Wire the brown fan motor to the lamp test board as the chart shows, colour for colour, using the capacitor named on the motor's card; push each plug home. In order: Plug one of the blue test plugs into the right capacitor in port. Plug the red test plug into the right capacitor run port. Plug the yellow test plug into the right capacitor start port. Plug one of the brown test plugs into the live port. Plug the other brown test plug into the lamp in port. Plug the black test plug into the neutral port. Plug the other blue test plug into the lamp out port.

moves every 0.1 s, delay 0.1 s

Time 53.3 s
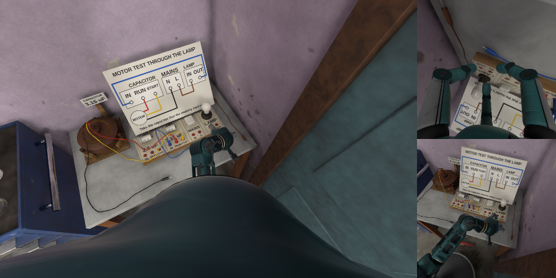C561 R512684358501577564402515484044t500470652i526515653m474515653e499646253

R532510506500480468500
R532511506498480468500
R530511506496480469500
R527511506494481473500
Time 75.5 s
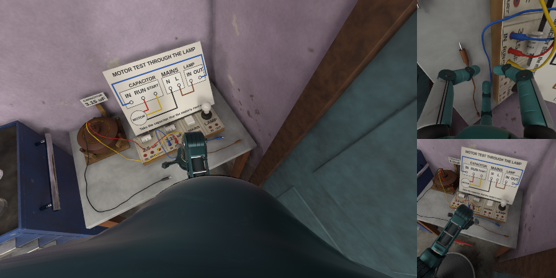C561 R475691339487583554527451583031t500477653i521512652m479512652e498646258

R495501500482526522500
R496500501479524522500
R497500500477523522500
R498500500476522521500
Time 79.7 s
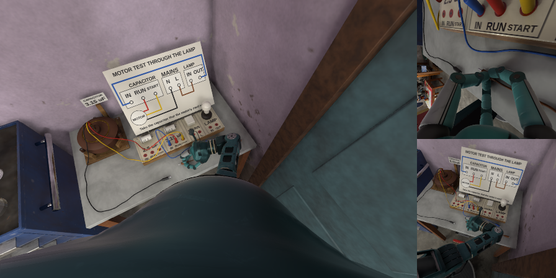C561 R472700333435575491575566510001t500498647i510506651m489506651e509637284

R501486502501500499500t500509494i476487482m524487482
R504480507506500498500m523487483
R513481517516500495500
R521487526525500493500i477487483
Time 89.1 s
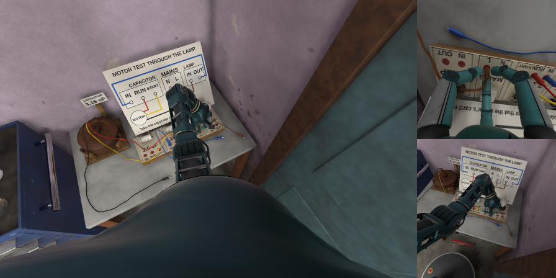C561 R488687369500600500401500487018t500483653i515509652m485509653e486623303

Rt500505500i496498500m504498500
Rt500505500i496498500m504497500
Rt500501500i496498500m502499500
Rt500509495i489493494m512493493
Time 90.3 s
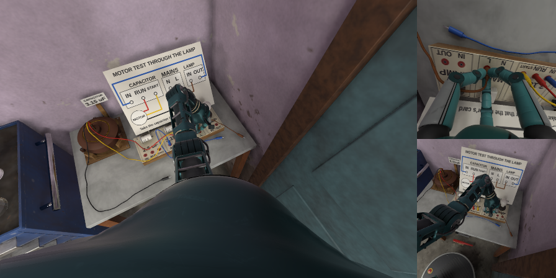C561 R488689371500600500401500487005t500490652i510506652m490506652e486622305

R499515499
R499516499
hold
hold
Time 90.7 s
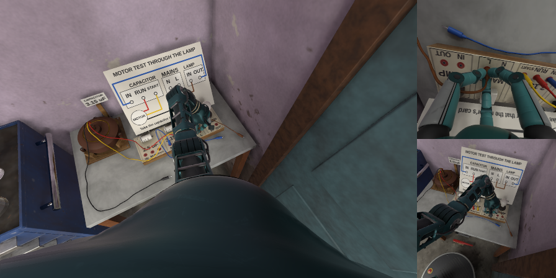C561 R488689372500600501401500487005t500490652i510506651m490505652e485621307

R500511499t500523486i472484478m528484478
R499506499t500516490i479488485m521488485
R499505499t500501498i495497496m505497496
R499504500t500490500i507504500m493504500
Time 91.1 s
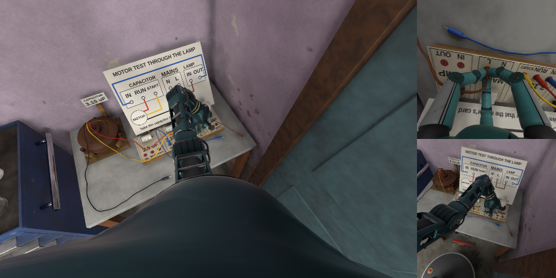C561 R488689371500600501401500487005t500490652i510506652m490506652e486622305

R500503500t500489501i508505501m491505501
R500501500t500489502i509505502m490506502
R500498500t500496501i505503501m495503501
Ri501501500m499501500
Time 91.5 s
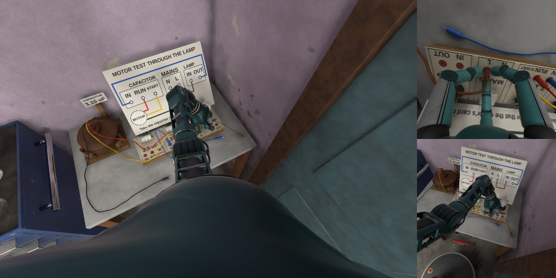C561 R488690370500600500401500487024t500479652i517510652m483510652e486622304

Rt500501500
R500499500t500501500
hold
hold
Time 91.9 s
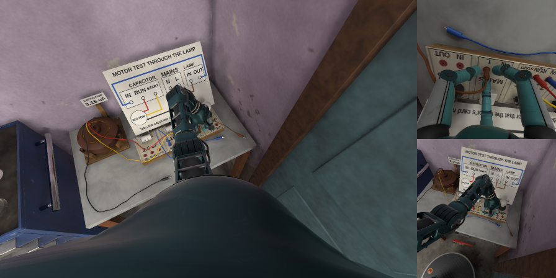C561 R488689370500600500401500487027t500479653i519511652m481511652e486622304

hold
R500498500
R500490500
R500480500
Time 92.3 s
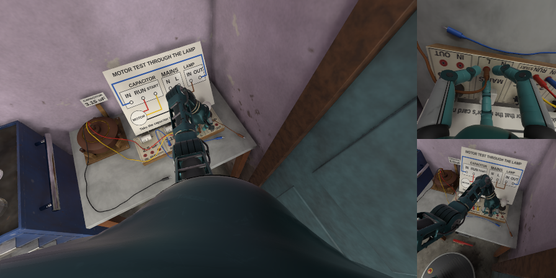C561 R488689369500600500401500487027t500479653i519511652m481511652e486622304

R501468500
R504460500500501499500t500497499i502501500m498501500
R519459501502502496500t500497499
R536468502504503492500t500497500m498501500
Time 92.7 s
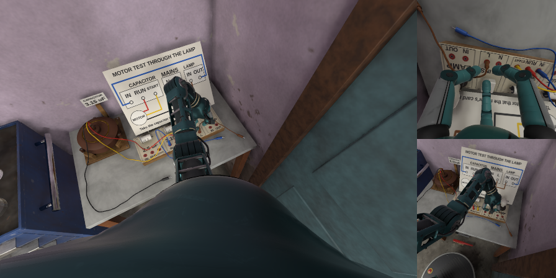C561 R489677370500600500401500487027t500478653i519511652m481511652e486623303

R550493499504504488500
R556519496504504486500
R556536494505503485500
R553540493506502485500i501500500
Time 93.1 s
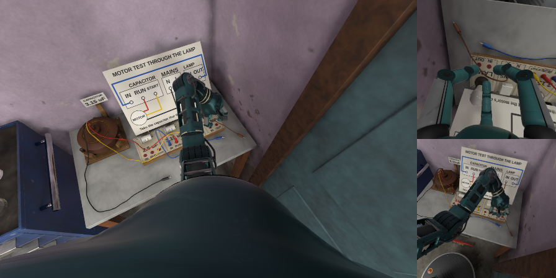C561 R507673370515599506401515493032t500475652i520512652m479512652e491626300

R548538493506502487500
R542533493506501489500
R534527493505501491500
R526521494504500493500
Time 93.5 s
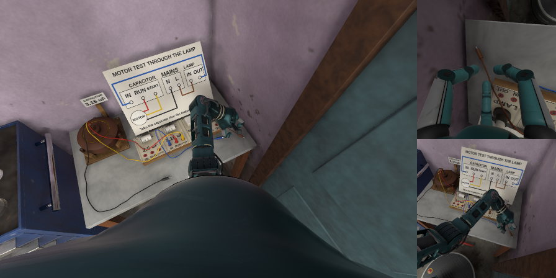C561 R528687367533594512406533497032t500475652i521512652m479512652e497632294

R518514496503500495500
R510508497502500497500
R505504498
hold
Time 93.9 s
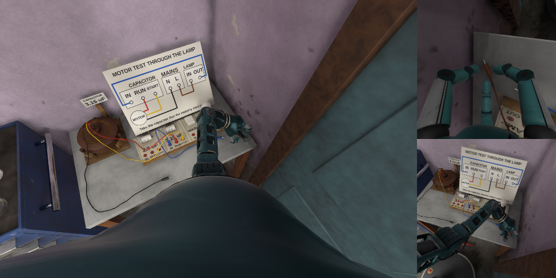C561 R536694365539590516408540499032t500475652i521512652m479512652e499633292

hold
hold
hold
R504503506498506502500
R507506511496510503500
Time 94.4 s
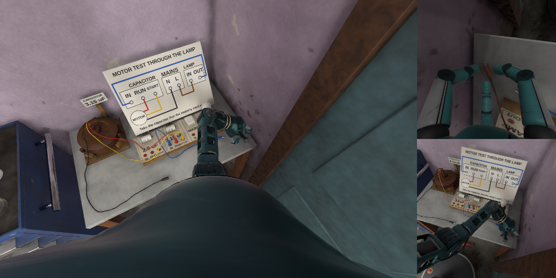C561 R536694365540590516408540500032t500475652i521512652m479512652e499633291

R507507511497508502500
R503509504498503501500
R501508500
R500505500t500503500i498499500m502499500
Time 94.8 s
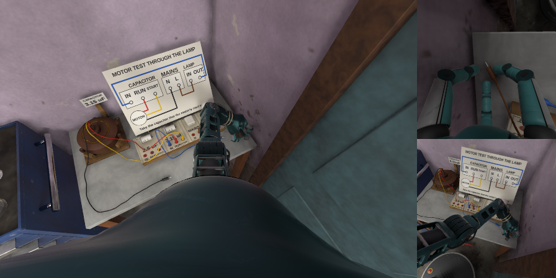C561 R539698368538592509408538507032t500475652i521512652m479512652e500624303

R499503500t500508500i493496500m507496500
R498503501t500512500i490494500m510494500
R497503501t500511500i490494500m510494500
Rt500504498i495497498m505497498
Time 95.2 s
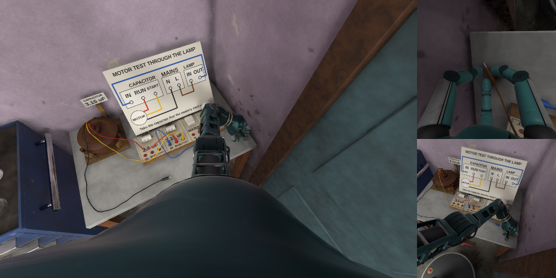C561 R538699368538592509408538507016t500485653i514508653m486508653e500621306

R498501500t500508495i488493492m512493492
Rt500514491i479488485m521488485
R499500500t500517490i476486482m525486482
Ri474485479m527485479
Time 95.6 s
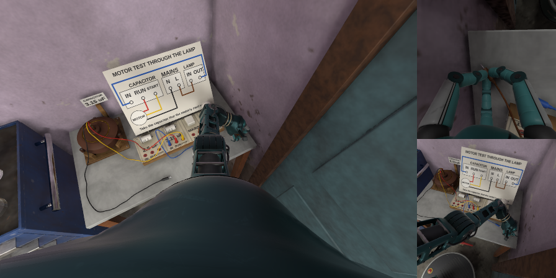C561 R538700368538592509408538507004t500495647i511507651m489506651e500621307

Rt500509494i473485479
Rt500507495
Rt500506496i473485479m526486479
Rt500506497i473486479m527486479
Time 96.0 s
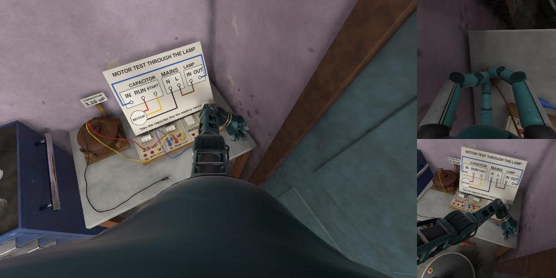C561 R538699368538592509408538507001t500498645i511506651m490506651e500621307

Rt500505497i473486479m527486479
Ri473486479m527486479
Ri473486479m527486479
Rt500505498i473486479m527487479
R500499500i472487479m527487479
R500496500t500504498i472487478m528487478
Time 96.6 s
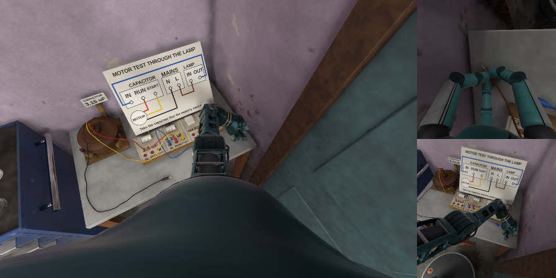C561 R538699368538592509408538507001t500498645i511506651m490506651e499621307

R500491500i472487478m528487478
R500486500i472487478m528488479
R497479500502502502500i472487478m528488479
R493475499505505506500i472488478m528488478
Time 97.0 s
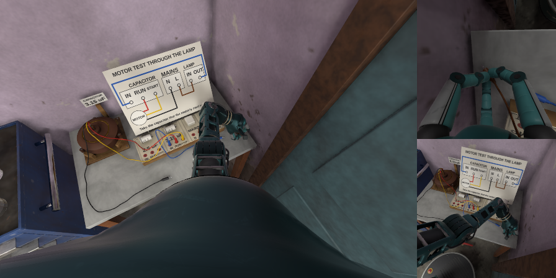C561 R537696368538592509408538507000t500498646i511506650m490506650e499624303

R486473499510509513500t500503498i471488478m528488478
R480473500514513520500i471488478m528489479
R476476502516516524500t500508495i476486482m524486482
R475479503516517526500
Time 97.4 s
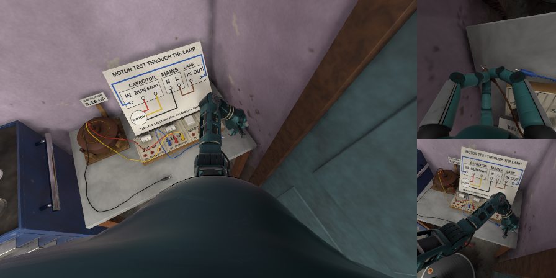C561 R532686368524596517404520521000t500498645i510506650m491505650e500630296

R479485503513514522500
R489492502m524486481
Ri476486481
hold
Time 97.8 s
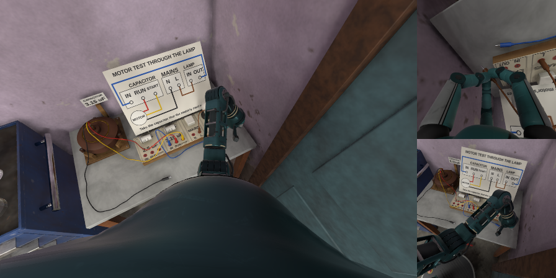C561 R523679370501595532409488539000t500500645i510506650m490505650e502632293

R499499500501501501500
R495497500503503505500
R492495500504505508500
R491494501505506509500
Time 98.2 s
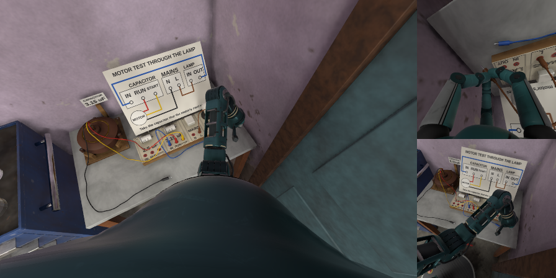C561 R522679370499594534410485541000t500500645i510506650m490506650e503633292

R488493501506508512500
R482490501509512519500
R476487501512516525500
R472487501512518527500
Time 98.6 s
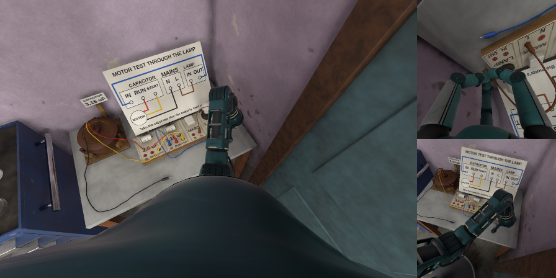C561 R516675370487589543420465549000t500500645i510506650m490506650e504634290

R472494502510517526500
R476511506507513521500
R482526508504508514500
R490531507
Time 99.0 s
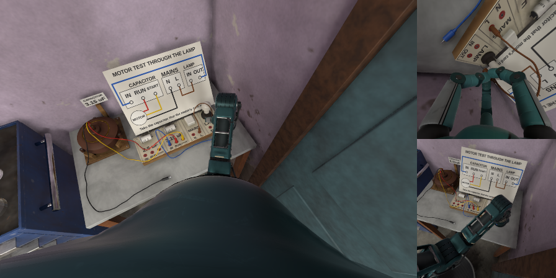C561 R505673373470574560451434557000t500500645i510506650m490506650e505637285

R497527504
R500519502
R501511500
hold
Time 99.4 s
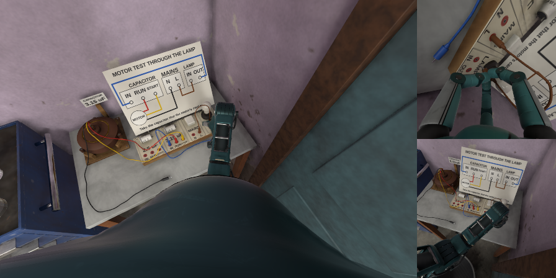C561 R502684374468572562456431557000t500500645i510506650m490506650e505638283

hold
R500500500
hold
hold
R501503498503502505500
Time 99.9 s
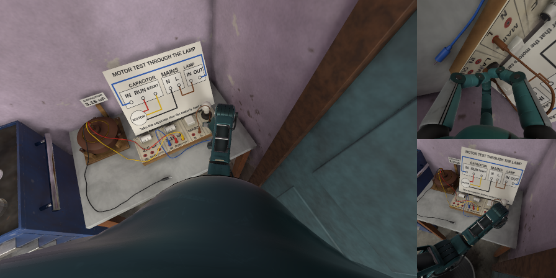C561 R502685374468572562456431557000t500500645i510506650m490506650e505638283

R501505496506504509500
R502506496506504507500
R500504499503501503500
R500504500
